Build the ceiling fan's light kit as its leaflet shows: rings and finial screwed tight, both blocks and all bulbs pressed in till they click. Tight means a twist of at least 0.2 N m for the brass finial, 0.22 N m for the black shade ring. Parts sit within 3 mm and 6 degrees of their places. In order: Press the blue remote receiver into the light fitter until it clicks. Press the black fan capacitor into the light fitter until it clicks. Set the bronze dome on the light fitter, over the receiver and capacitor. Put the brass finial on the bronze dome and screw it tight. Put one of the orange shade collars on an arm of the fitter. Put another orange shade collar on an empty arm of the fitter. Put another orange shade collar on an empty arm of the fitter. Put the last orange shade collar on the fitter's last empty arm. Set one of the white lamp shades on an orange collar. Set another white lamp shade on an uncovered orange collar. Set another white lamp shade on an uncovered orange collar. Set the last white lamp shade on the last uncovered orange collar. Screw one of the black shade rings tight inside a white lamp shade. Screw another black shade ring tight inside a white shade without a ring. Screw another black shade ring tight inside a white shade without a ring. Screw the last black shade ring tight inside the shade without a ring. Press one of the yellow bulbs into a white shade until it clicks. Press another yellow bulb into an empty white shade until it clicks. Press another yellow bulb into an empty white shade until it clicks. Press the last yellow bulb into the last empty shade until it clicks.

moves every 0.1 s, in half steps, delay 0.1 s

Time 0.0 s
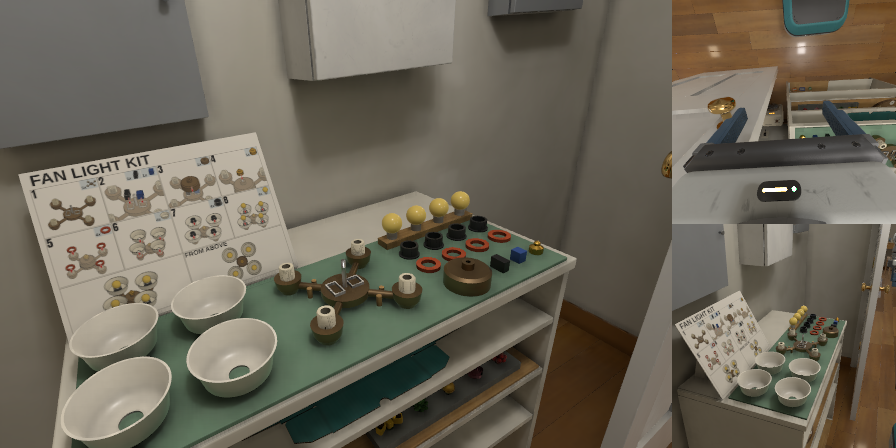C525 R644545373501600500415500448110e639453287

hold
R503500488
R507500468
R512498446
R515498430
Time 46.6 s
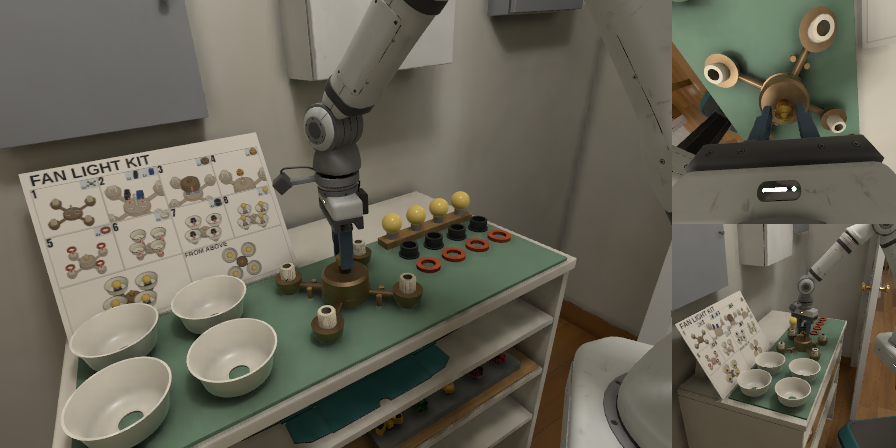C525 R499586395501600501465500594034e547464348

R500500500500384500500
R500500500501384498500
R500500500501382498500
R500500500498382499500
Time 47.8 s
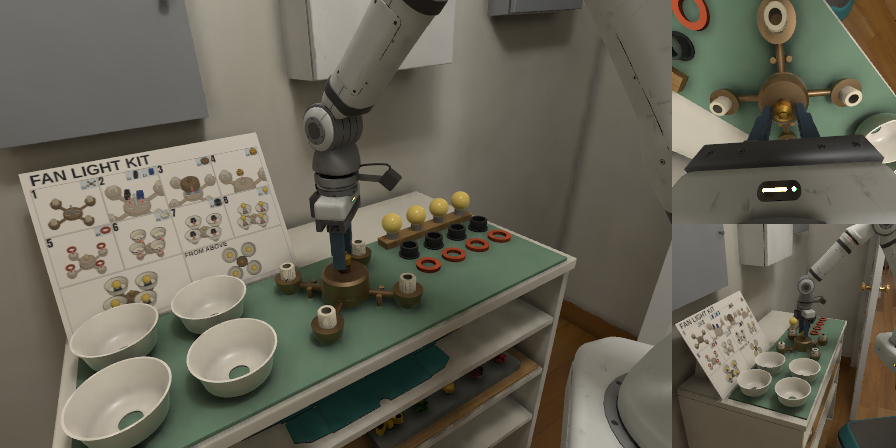C525 R499586395501600500484501401034e547464348

R500498500500384500500
R500500500501384498500
R500500500501384498500
R501500498500382500500
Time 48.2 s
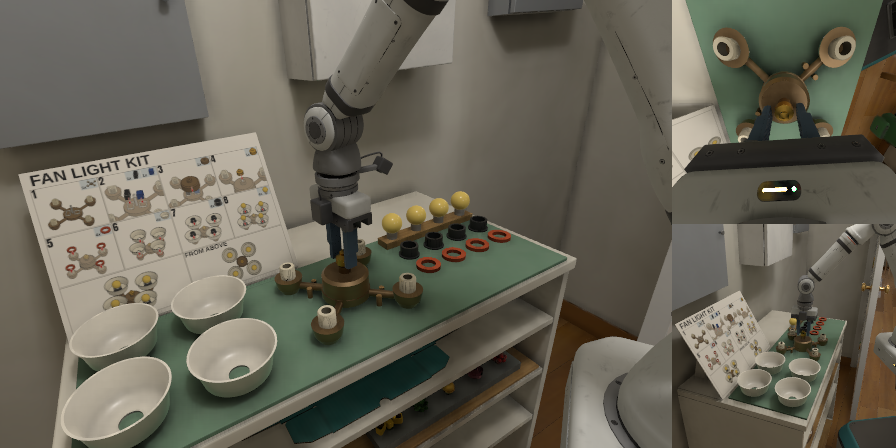C525 R499586396501600501565500424034e547464348

R502498501500382500500
R502498501500410500500
R500500500500456500500
hold
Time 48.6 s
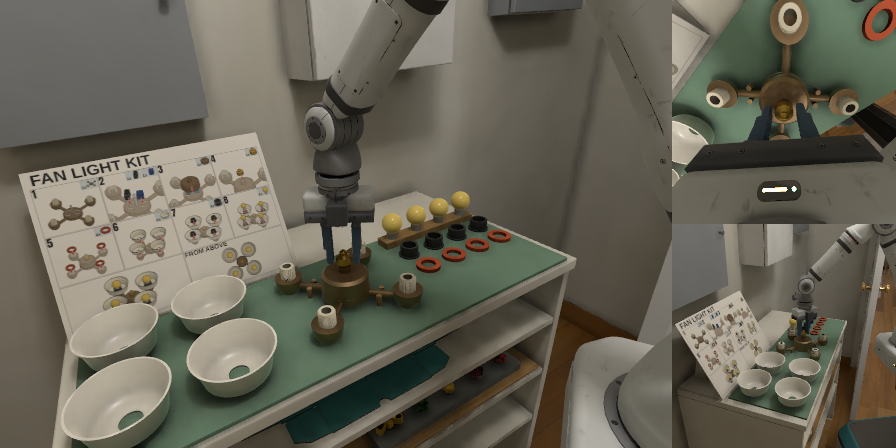C525 R499586395501600501600499494034e547464348

hold
hold
R500500500500500500466
hold
hold
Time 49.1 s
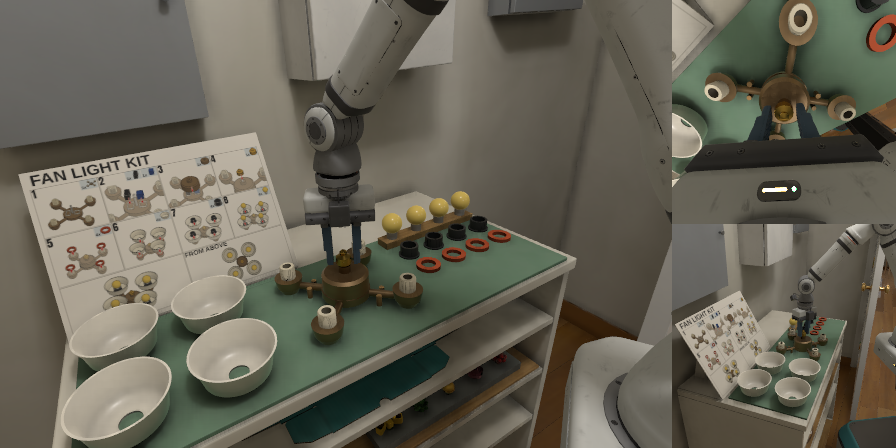C525 R499586395500600501600500499034e547464348

hold
hold
hold
R500498500500526500500
R500498500500572500500
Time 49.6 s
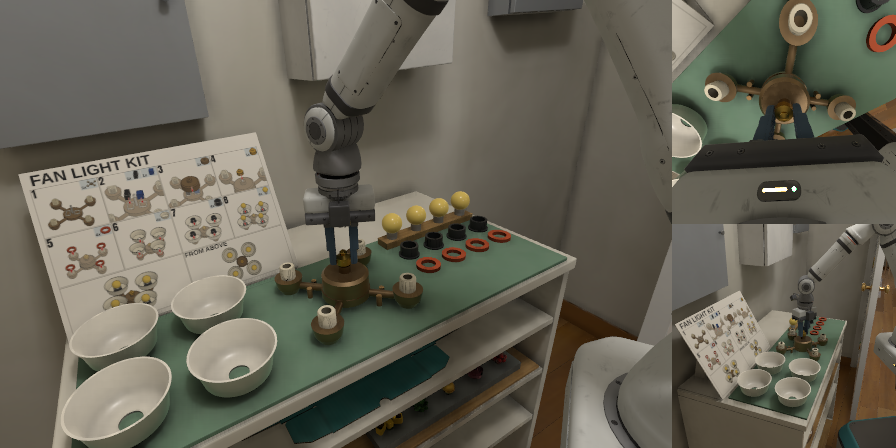C525 R499586395500600501600500499024e547464348

R500500500500606500500
R500500500500616500500
R500500500500616500500
R500500500500616500500
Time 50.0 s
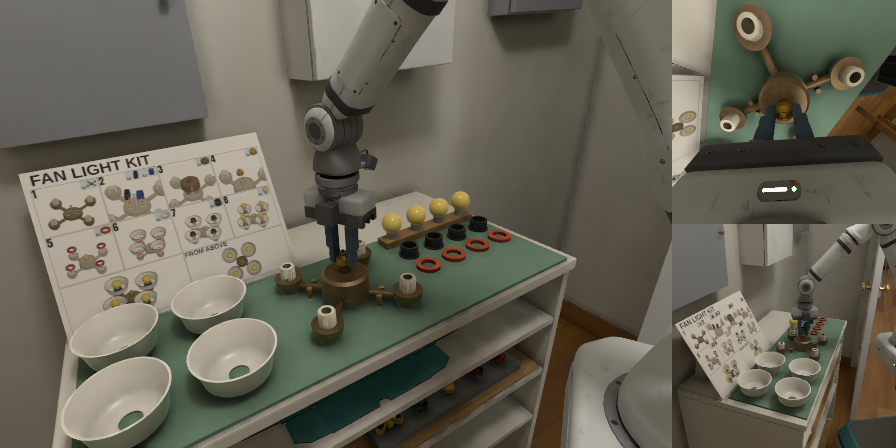C525 R499586395501600501577500436024e547464348

R500500500500618500500
R500500500502618501500
R500500500501616503500
R500500500501616503500
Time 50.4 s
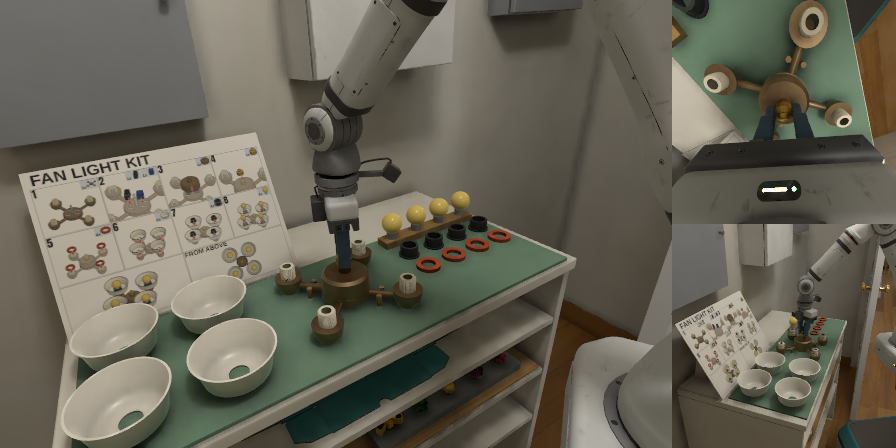C525 R499586396501600500501500400024e547464348

R500500500500616500500
R500500500500616500500
R501500498500618500500
R500500500500618500500
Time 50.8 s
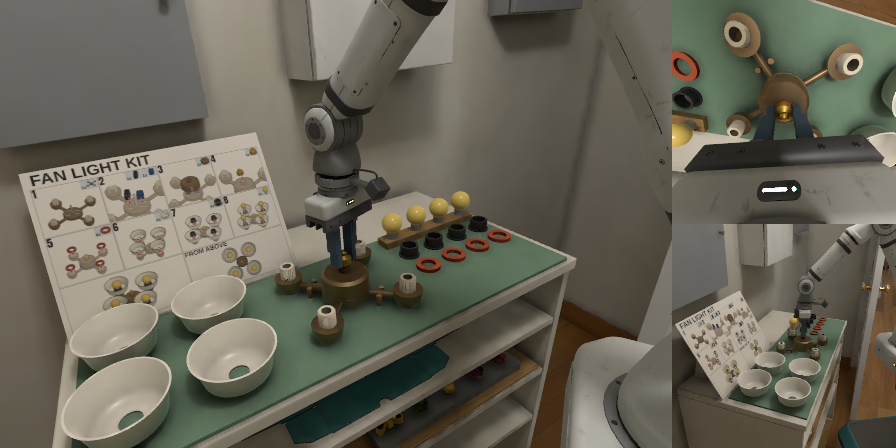C525 R499586396501600501424501435024e547464348

R501500498500616500500
R500500500501616503500
R500500500501618503500
R500500500500618500500
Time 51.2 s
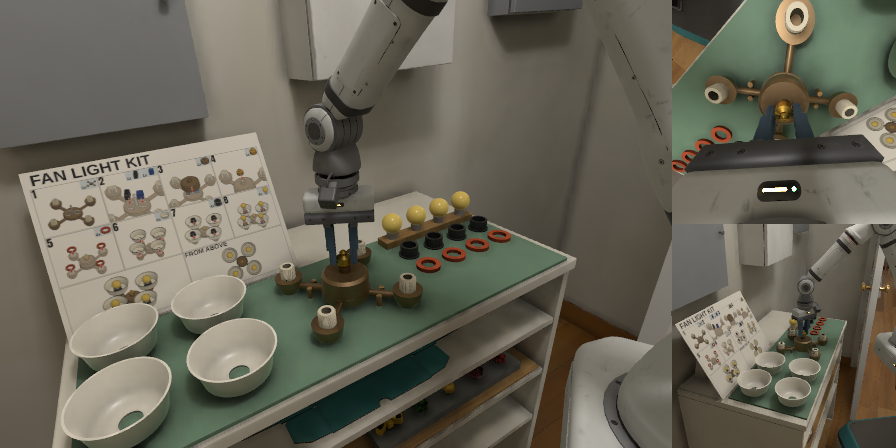C525 R499586396501600500401501516024e547464348

R500500500500616500500
R500500500501616503500
R500500500501616503500
R500500500502616501500
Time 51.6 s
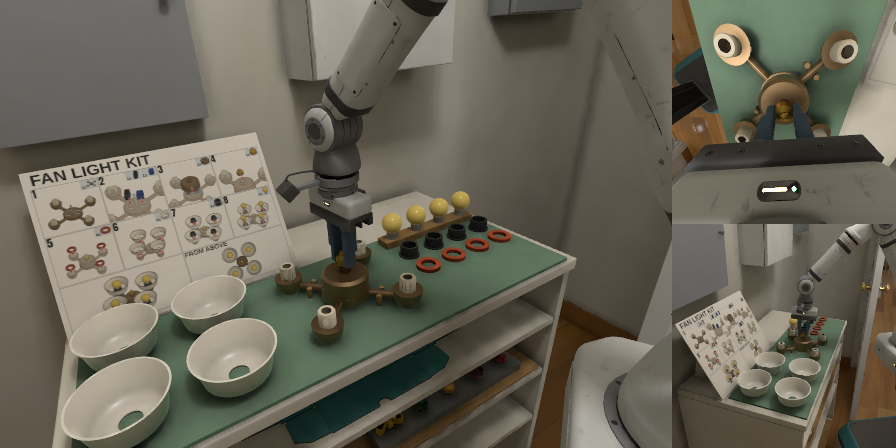C525 R499586396501600500449500586024e547464348

R500500500500618500500
R500500500502618501500
R500500500502590501500
R500500500500544500500
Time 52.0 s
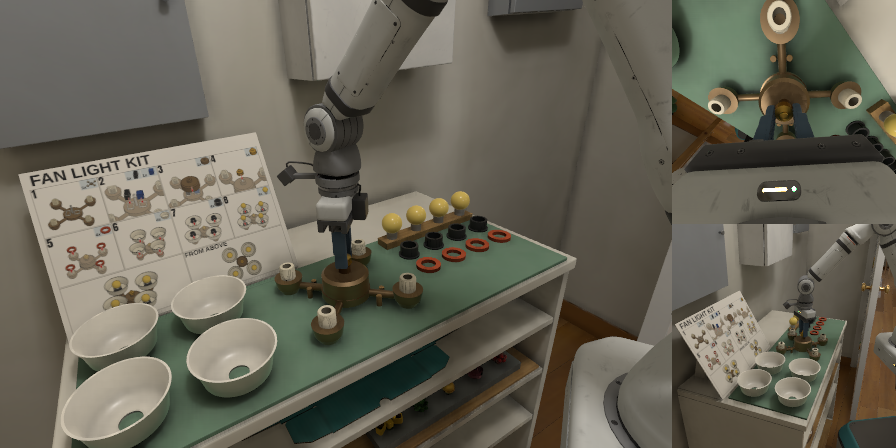C525 R499586395501600500533499594024e547464348

hold
hold
R500500500500500500510
hold
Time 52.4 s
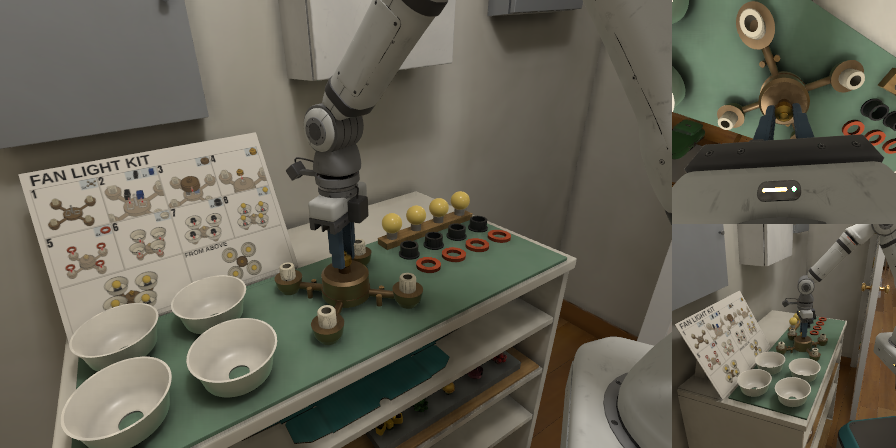C525 R499586395501600500551499586024e547464348

hold
hold
R500498500500492500500
R500498500500452500500
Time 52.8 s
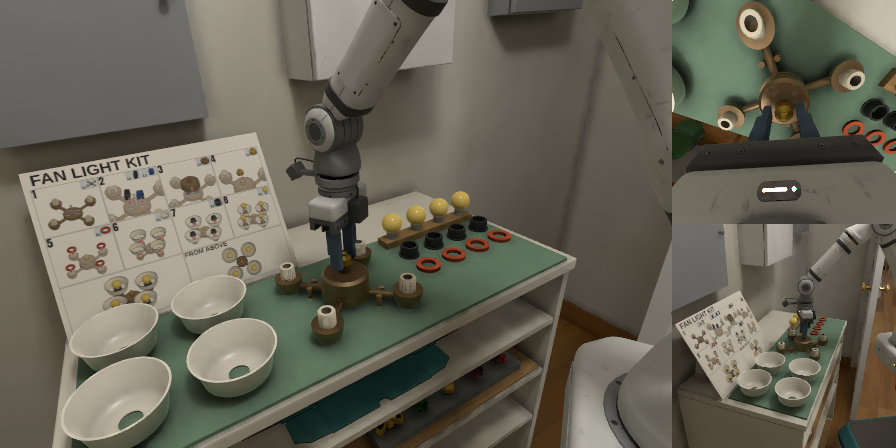C525 R499586396501600500551499586034e547464348

R500500500500408500500
R501500498500388500500
R501500498500384500500
R500498500500382500500
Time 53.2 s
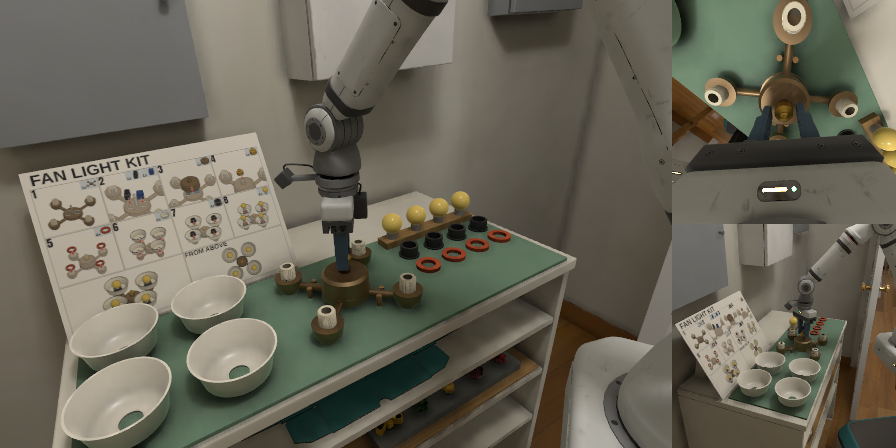C525 R499586395501600500497500600034e547464348

R500500500500382500500
R500500500501384498500
R500500500501384498500
R500500500500384500500
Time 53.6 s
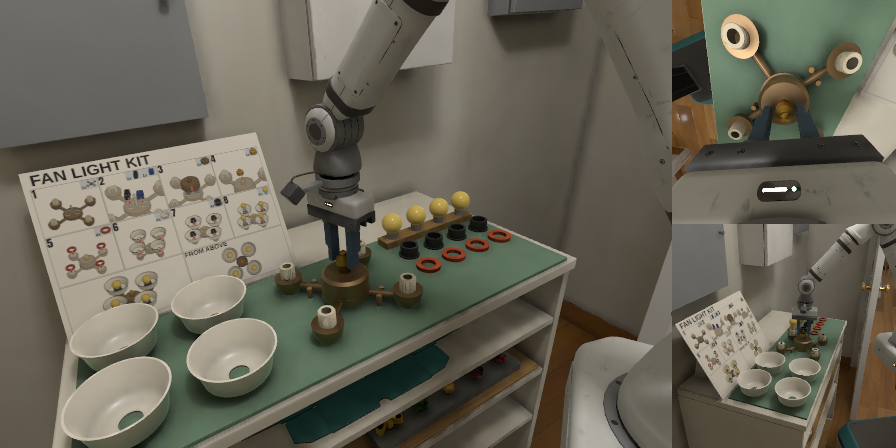C525 R499586395501600501421500562034e547464348

R500500500498384499500
R500498500499382497500
R500500500500382500500
R500500500500384500500
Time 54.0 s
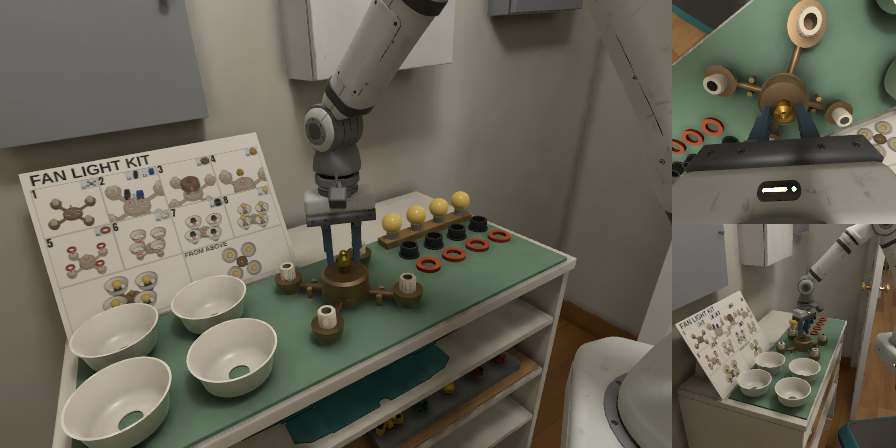C525 R499586395501600500402501479034e547464348

R502500501500384500500
R500500500500384500500
R500500500501384498500
R500498500501384498500
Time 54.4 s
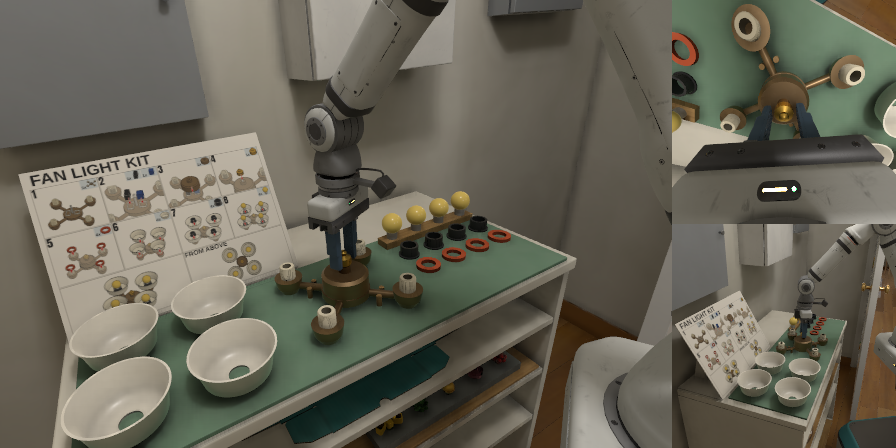C525 R499586395500600500453500412034e547464348

R500498500500382500500
R500500500500382500500
R501500498500384500500
R501500498501384498500
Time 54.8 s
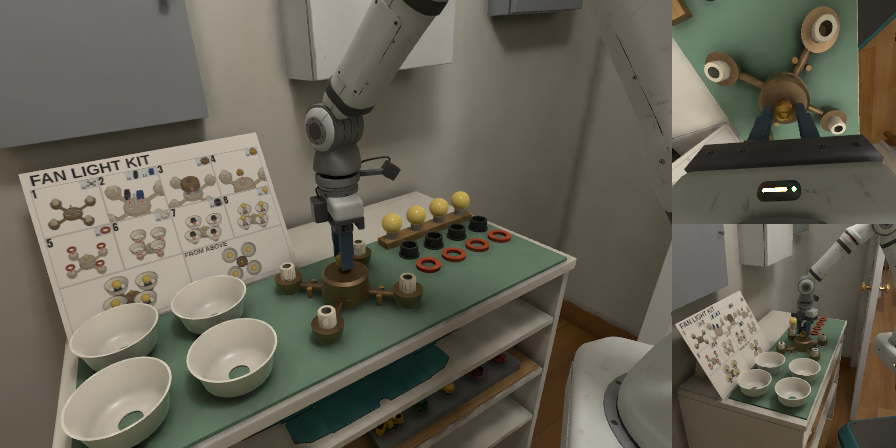C525 R499586396500600501538500407034e547464348

R500500500501384498500
R500500500500384500500
R500500500500390500500
R502498501500432500500
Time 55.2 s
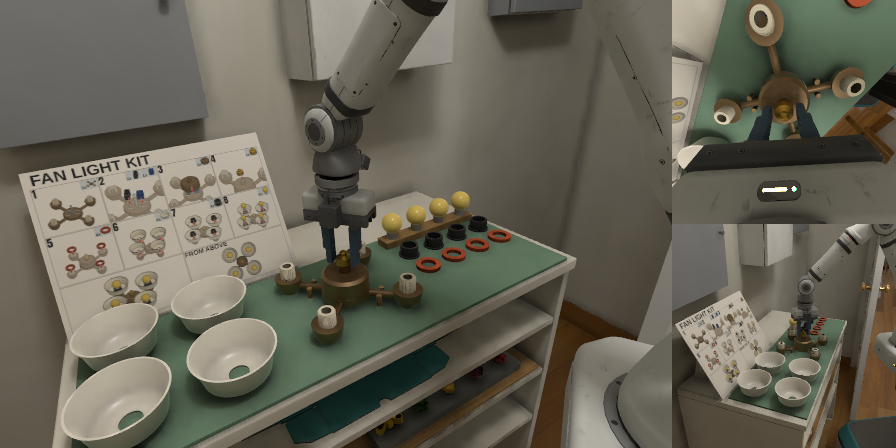C525 R498586395501600501595500469034e547464348

R500498500500476500500
R500500500500496500500
hold
R500500500500500500466
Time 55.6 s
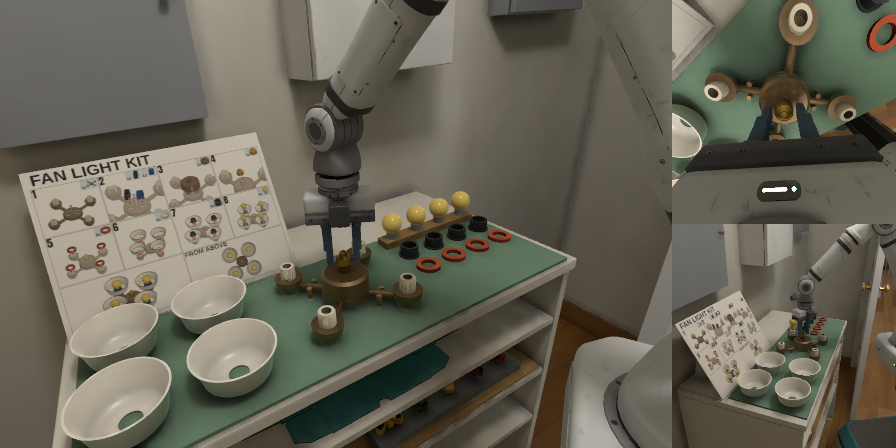C525 R499586395501600501600499499034e547464348

hold
hold
hold
R500500500500508500500
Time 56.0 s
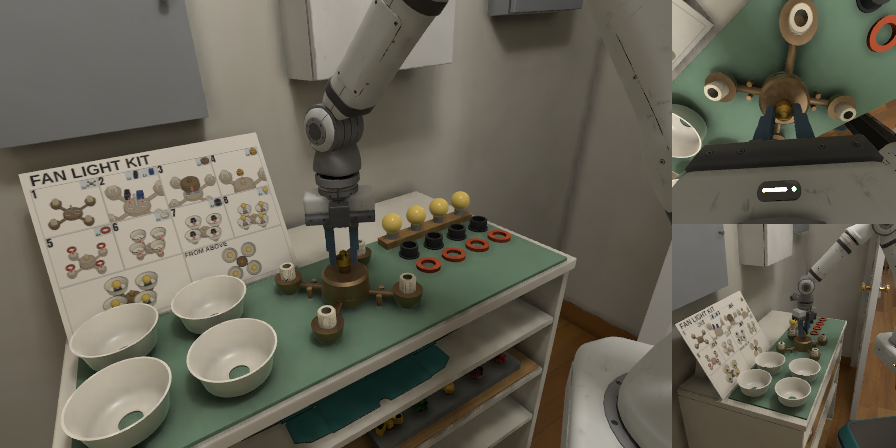C525 R499586395501600501600499499025e547464348

R500500500500550500500
R500500500500592500500
R500500500500612500500
R500500500500616500500
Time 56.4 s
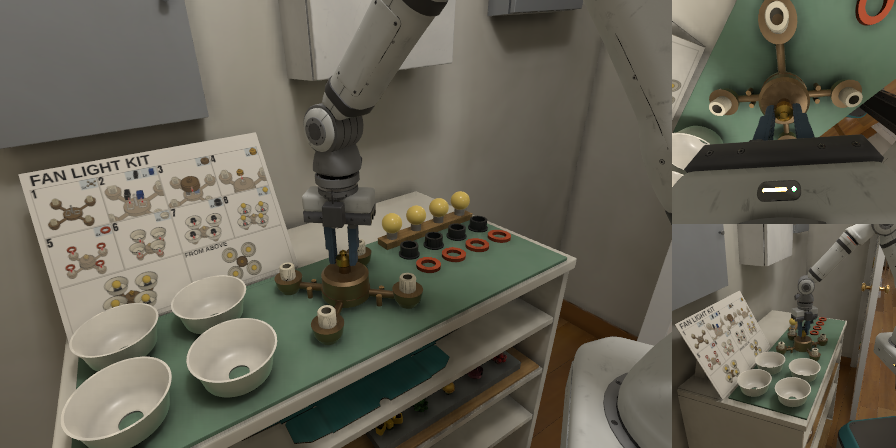C525 R499586395501600501594499465025e547464348

R500500500500618500500
R500500500500618500500
R500500500502616501500
R500500500502616501500
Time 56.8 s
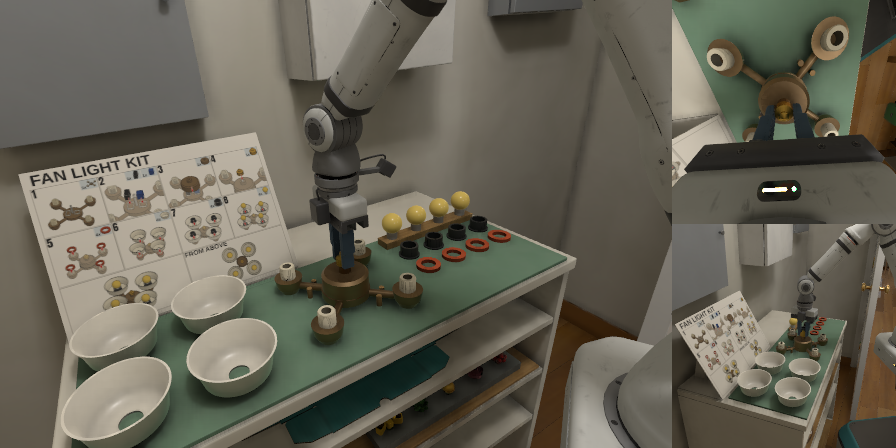C525 R499586395501600500533500406025e547464348

R500500500501616503500
R501500498501616503500
R501500498500618500500
R501500498500618500500
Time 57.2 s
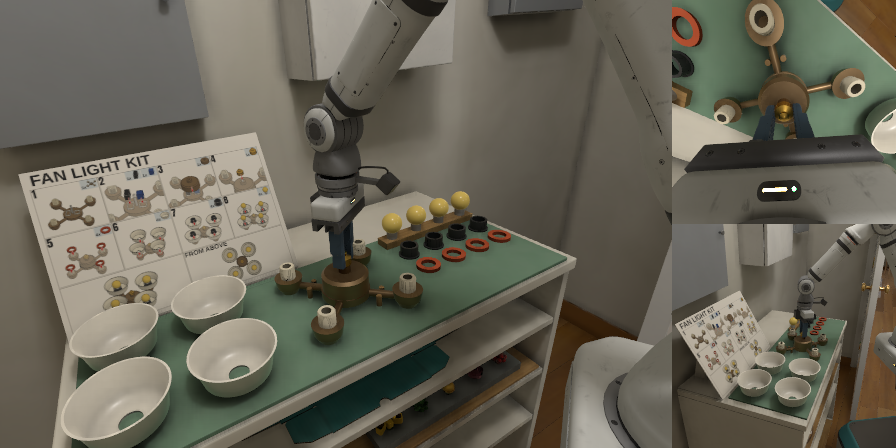C525 R499586396500600501449501414025e547464348

R501500498500616500500
R501500498500616500500
R501500498500616500500
R501500498499618502500
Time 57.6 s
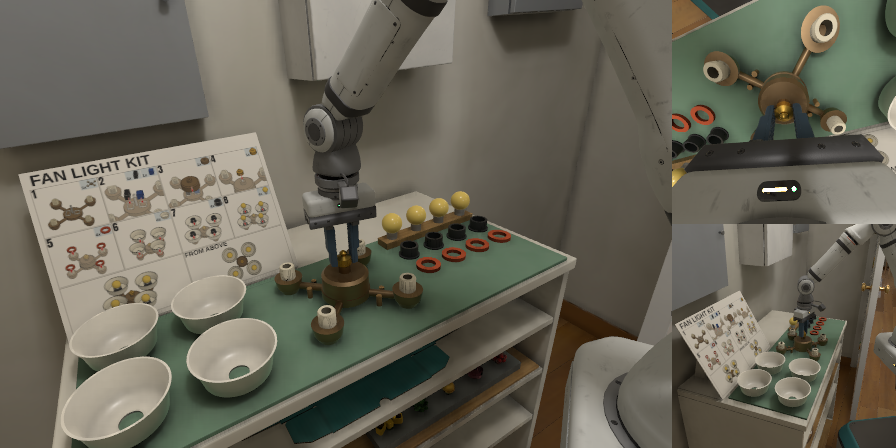C525 R499586396501600501401501484025e547464348

R501500498499618502500
R501500498500616500500
R499500497502616501500
R499500497502618501500
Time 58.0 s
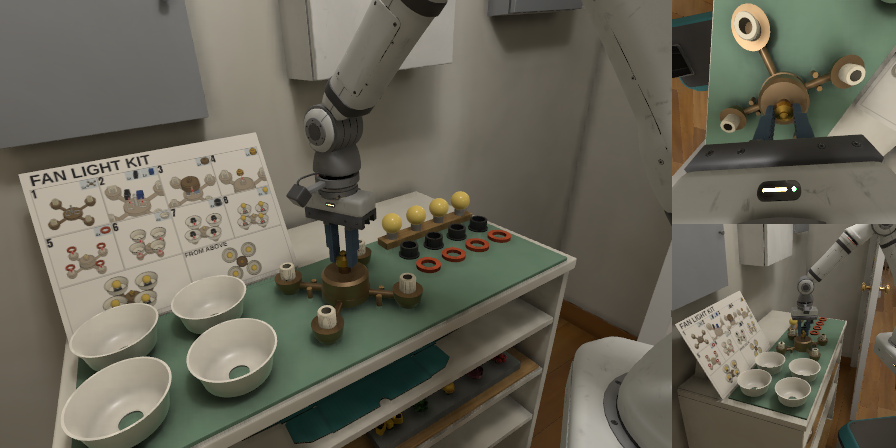C525 R499586396501600500424501565025e547464348

R498500499501618503500
R498500499501616503500
R498500499501616503500
R500500500502608501500
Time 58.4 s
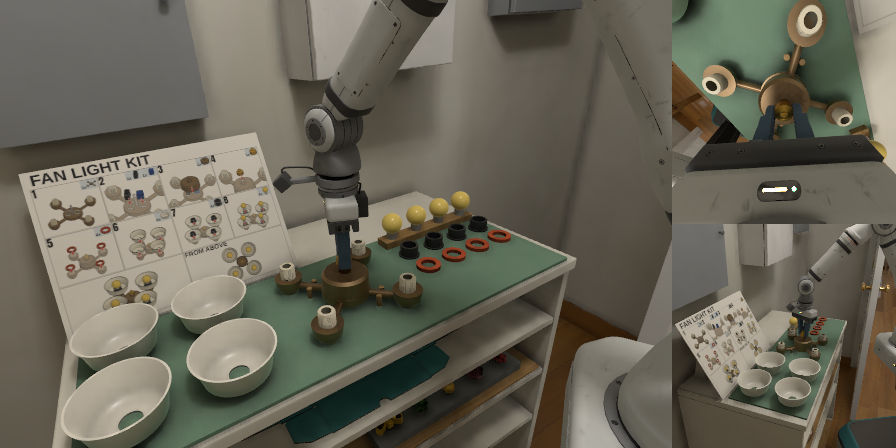C525 R499586395501600500501500600025e547464348

R500500500500568500500
R500500500500526500500
hold
hold
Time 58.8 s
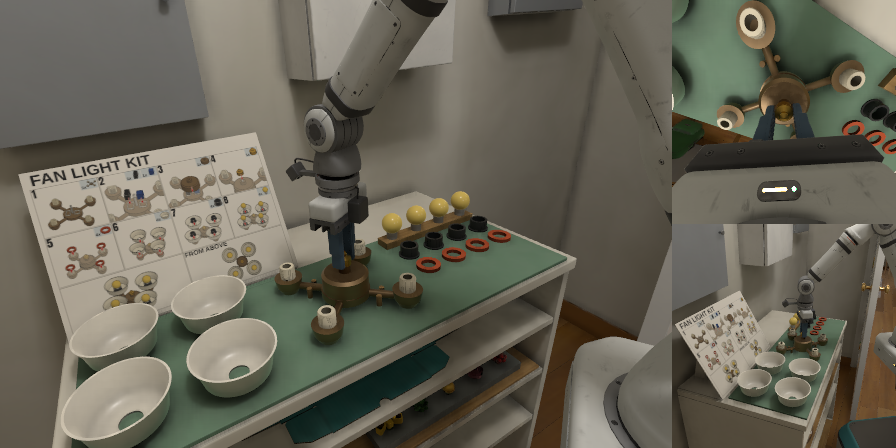C525 R499587395501600500551499586025e547464348

R500500500500500500510
R500500500500500500509
hold
hold
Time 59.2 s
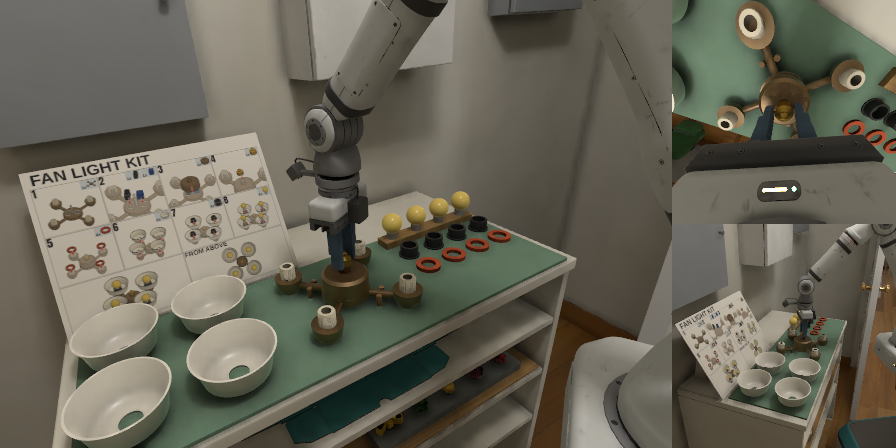C525 R499587395501600500551499586033e547464348

R500500500500492500500
R500500500500450500500
R500500500500408500500
R500498500500388500500
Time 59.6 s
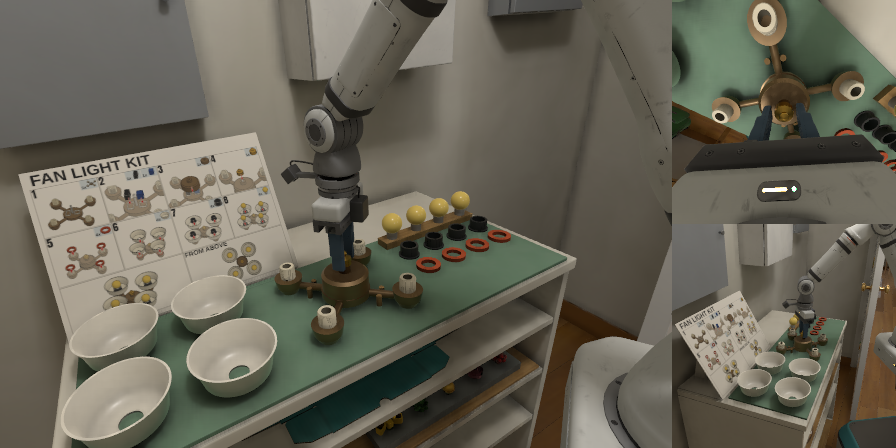C525 R499587395501600500528499596034e547464348

R500498500500384500500
R500500500500382500500
R500500500500382500500
R500500500500384500500
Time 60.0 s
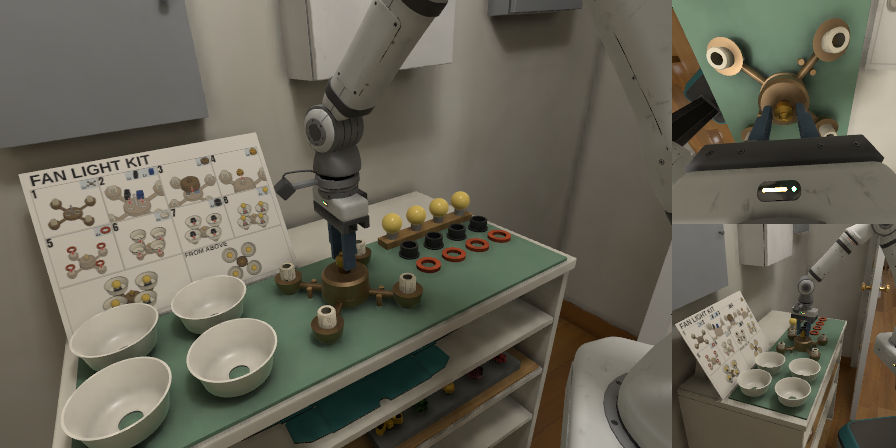C525 R499587395500600501445500584034e547464348

R500500500501384498500
R500500500501384498500
R500500500500384500500
R500498500498384499500
